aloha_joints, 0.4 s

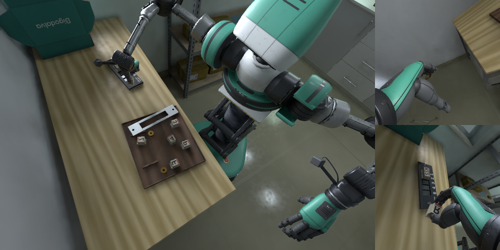R joints -19 114 23 107 90 -106 153, 416 -460 114, 1 1 -100, -59 -81 -2, 26, tips 15 27 124, 24 67 125, 6 68 125, -10 42 56, -22 42 51. L joints 108 118 -79 133 89 -67 17, 383 416 176, 0 -1 -100, -100 1 0, 96, tips 15 12 123, 21 -106 124, 4 -106 125, -13 -107 122, -28 -104 102. Torso joints 169. Base. Camera 697 163 786, -40 -30 -86, -72 69 9
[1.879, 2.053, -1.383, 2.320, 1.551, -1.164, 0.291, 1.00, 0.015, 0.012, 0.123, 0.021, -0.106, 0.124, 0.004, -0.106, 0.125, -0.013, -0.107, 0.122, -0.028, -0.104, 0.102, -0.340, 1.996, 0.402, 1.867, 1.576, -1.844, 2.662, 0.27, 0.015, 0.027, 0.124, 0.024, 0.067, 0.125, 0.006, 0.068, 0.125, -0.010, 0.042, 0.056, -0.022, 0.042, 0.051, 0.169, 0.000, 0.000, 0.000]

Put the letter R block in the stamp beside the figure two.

[1.879, 2.053, -1.382, 2.320, 1.552, -1.166, 0.291, 1.00, 0.015, 0.012, 0.123, 0.021, -0.106, 0.124, 0.004, -0.106, 0.125, -0.013, -0.107, 0.122, -0.028, -0.104, 0.102, -0.303, 2.150, 0.122, 1.531, 1.916, -1.766, 2.797, 0.12, 0.017, 0.046, 0.118, 0.023, 0.057, 0.123, 0.005, 0.058, 0.122, -0.010, 0.041, 0.057, -0.022, 0.042, 0.051, 0.169, 0.000, 0.000, 0.000]
